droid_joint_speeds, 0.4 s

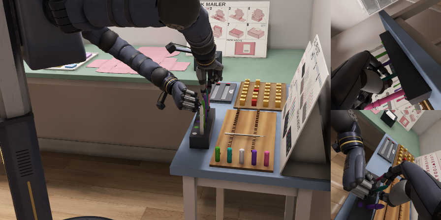R joints 104 65 -131 117 73 -25 14, 470 -225 130, 1 2 -100, 70 71 2, 20, tips 14 29 124, 23 64 125, 6 64 125, -10 40 66, -21 39 60. L joints 49 10 -92 79 -15 7 -17, 470 -224 68, 70 -67 -26, 69 72 0, 0, tips 15 -35 124, 16 -54 126, 7 -43 73, -10 -40 65, -21 -39 59. Torso joints 743. Base. Camera -205 -1308 615, 40 83 -39, 89 -45 -5

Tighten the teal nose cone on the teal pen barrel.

[0.00, 0.00, 0.00, 0.00, 0.00, 0.00, 0.00, 0.80, 0.000, 0.000, 0.000, 0.000, 0.000, 0.000, 0.000, 0.000, 0.000, 0.000, 0.000, 0.000, 0.000, 0.000, 0.000, 0.00, 0.01, 0.00, 0.02, 0.00, -0.01, 0.00, 1.00, 0.005, -0.025, -0.018, 0.005, 0.025, -0.018, 0.000, 0.000, -0.006, 0.000, 0.000, -0.006, 0.003, -0.001, -0.007, 0.000, 0.000, 0.000, 0.000]
